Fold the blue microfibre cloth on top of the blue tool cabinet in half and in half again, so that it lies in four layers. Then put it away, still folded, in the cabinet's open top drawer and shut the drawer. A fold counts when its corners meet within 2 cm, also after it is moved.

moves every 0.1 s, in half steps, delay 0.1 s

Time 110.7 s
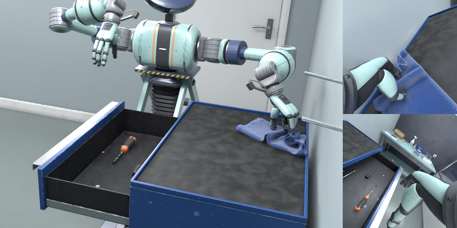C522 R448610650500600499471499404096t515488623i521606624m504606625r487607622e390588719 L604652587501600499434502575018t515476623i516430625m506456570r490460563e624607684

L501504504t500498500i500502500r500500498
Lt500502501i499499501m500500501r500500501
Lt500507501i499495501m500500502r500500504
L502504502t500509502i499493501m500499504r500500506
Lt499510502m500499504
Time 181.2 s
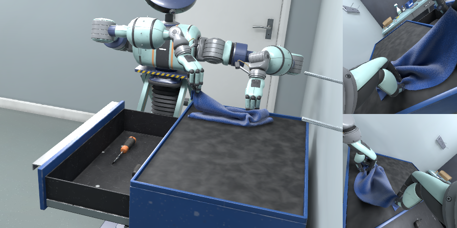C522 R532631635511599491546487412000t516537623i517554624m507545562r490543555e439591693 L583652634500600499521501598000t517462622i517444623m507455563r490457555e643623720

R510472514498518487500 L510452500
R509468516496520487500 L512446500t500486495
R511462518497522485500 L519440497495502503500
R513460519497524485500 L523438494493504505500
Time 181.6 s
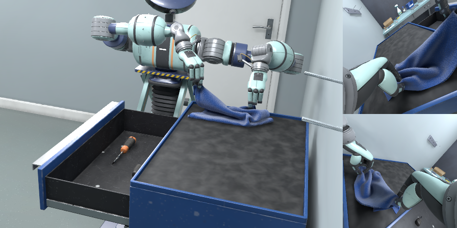C522 R534626636518598487534482408000t515538623i517554624m507545562r490543555e439588694 L585644633500600499521501598000t517461622i517443624m507455563r490457555e642622718

R515456519497524485500e511476508 L532436492493504507500i501515494
R513454521496524487500e512464514 L534434490493504507500
R511448520494522487500e511464516 L534432490492504509500
R510446522494522487500e514472513 L534430492493504507500i503515494
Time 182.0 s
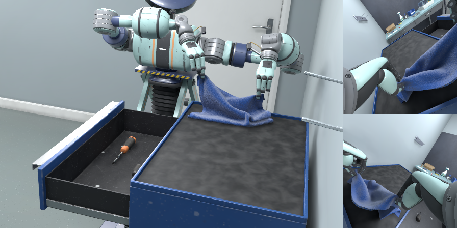C522 R537617639526595481515477404000t515538623i517554624m507545562r490543555e441581697 L591631631495600494523507597000t516460622i516443624m507455563r490457555e642621719

R511444520496518489500e513468517 L532428493491502506500
R511442520496516491500e516460523 L527426495491502506500
R509442520495514493500e515466521 L524428500491502506500
R509444520497514493500e514476515 L522426504489502504500
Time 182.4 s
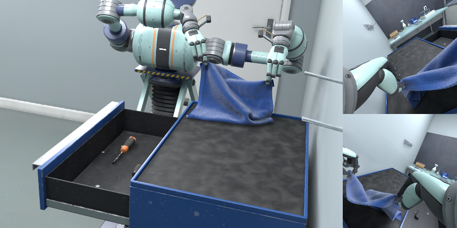C522 R539605643530592474499473404000t515538623i517554624m507545562r490543555e445571702 L597616628490599488525514596000t516460622i517443624m507455563r490457555e642619717

R509442520497512493500e513472519 L517424505487502504500
R509442520497512493500i503483493e515466527 L515422507487500504500
R507444519495514493500e516470525 L514424511489500504500
R509444520495514493500t502517494e516472525 L514424511489502504500
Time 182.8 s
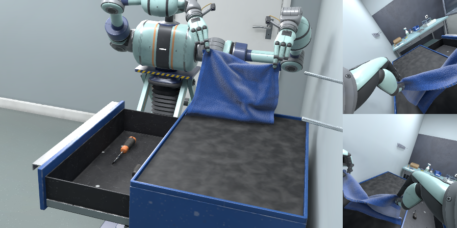C522 R540594646532589469489471405000t515538623i517554624m507545562r490543555e448562709 L601600628487597480525523594000t516460622i517443624m507455563r490457555e641616714

R509446520495512493500e517472528 L514424511489502504500
R507450518497510493500i501483492e515480521 L512430510489500504500
R505460515497510495500 L511442508491500504500
R504470511499508496500i501482492 L507456505493500503500
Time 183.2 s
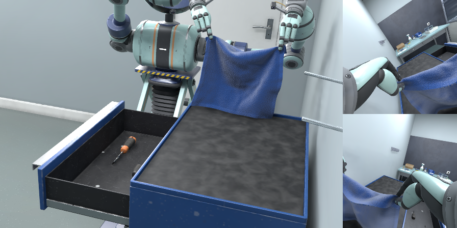C522 R542583649534587463478469407000t515538624i519554625m507545562r490543555e453554717 L604585630483595473525531592000t516460622i517442624m507455563r490457555e640611711

R503484507 L503476505
L502490502498500500500
Rt502518493
hold
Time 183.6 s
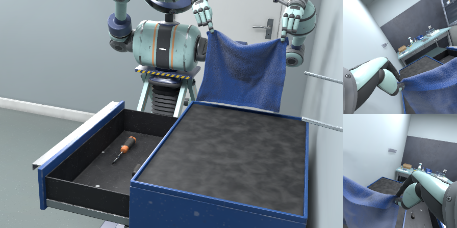C522 R542579650534586462475469408000t516538624i519554625m507545562r490543555e454552718 L605579630482594470525534591000t516460622i517442624m507455563r490457555e639609710

hold
hold
hold
hold
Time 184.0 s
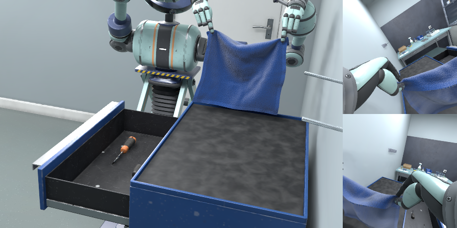C522 R542579650534586462475469408000t516538624i519554625m507545562r490543555e454552718 L605579630482594470525534591000t517460622i517442624m507455563r490457555e639609710

hold
hold
hold
hold
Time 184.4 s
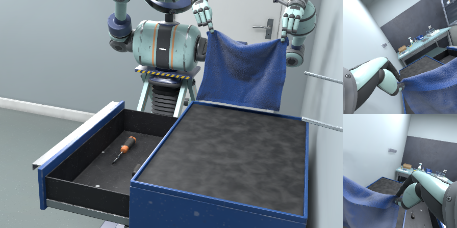C522 R542579650534586462475469408000t516538624i519554625m507545562r490543555e454552718 L605579630482594470525534591000t517460622i517442624m507455563r490457555e639609710

hold
hold
hold
hold
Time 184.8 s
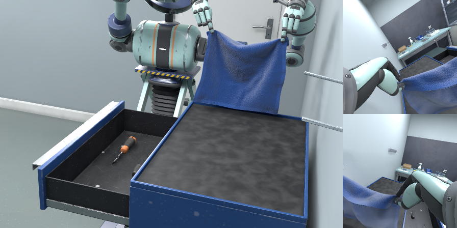C522 R542579650534586462475469408000t516538624i519554625m507545562r490543555e454552718 L605579630482594470525534591000t517460622i517442624m507455563r490457555e639609710

hold
hold
hold
hold
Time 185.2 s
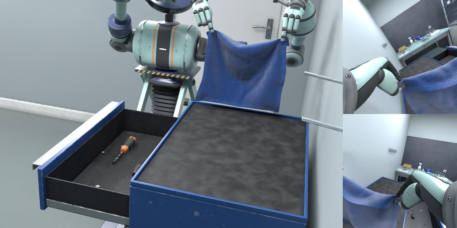C522 R542579650534586462475469408000t516538624i519554625m507545562r490543555e454552718 L605579630482594470525534591000t517460622i517442624m507455563r490457555e639609710

hold
hold
hold
hold
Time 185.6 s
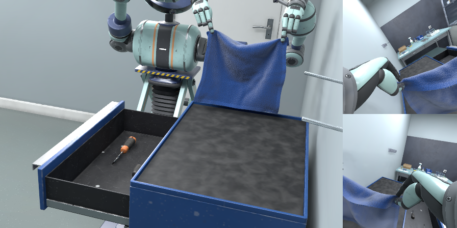C522 R542579650534586462475469408000t516538624i519554625m507545562r490543555e454552718 L605579630482594470525534591000t517460622i517442624m507455563r490457555e639609710

hold
hold
hold
hold
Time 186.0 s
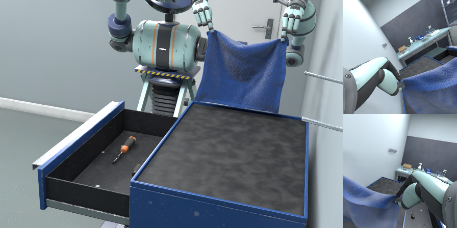C522 R542579650534586462475469408000t516538624i519554625m507545562r490543555e454552718 L605579630482594470525534591000t517460622i517442624m507455563r490457555e639609710

hold
hold
hold
hold
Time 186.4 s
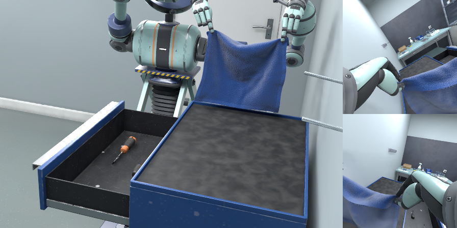C522 R542579650534586462475469408000t516538624i519554625m507545562r490543555e454552718 L605579630482594470525534591000t517460622i517442624m507455563r490457555e639609710

hold
hold
hold
hold
